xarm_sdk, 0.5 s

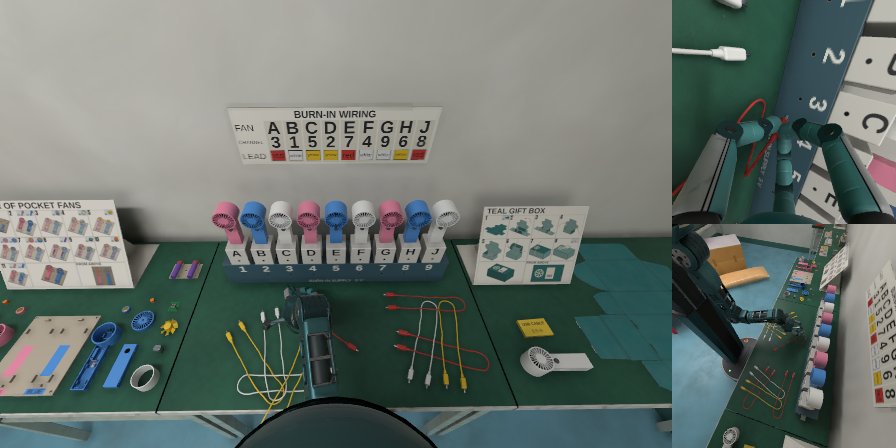R 542 117 71, 82 20 -54, 57 -25 78, 2, tips 0 -13 150, 1 1 144, -12 7 150. Base. Head 0 46. Camera 111 0 813, 70 0 -72, 0 -100 0
arm.set_servo_cartesian([541.5, 117.4, 70.7, 124.7, -18.8, 91.2])
arm.set_gripper_position(9)
arm.move_thumb(0.0, -12.6, 150.5)
arm.move_index(1.0, 0.6, 143.6)
arm.move_middle(-11.6, 6.7, 150.5)
base.move(0.0, 0.0, 0.0)
head.move(0.1, 45.7)

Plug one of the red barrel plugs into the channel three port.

arm.set_servo_cartesian([554.4, 141.2, 65.7, 134.0, -40.3, 59.5])
arm.set_gripper_position(8)
arm.move_thumb(-1.0, 7.8, 137.0)
arm.move_index(-2.0, -2.9, 141.3)
arm.move_middle(9.9, -12.8, 131.6)
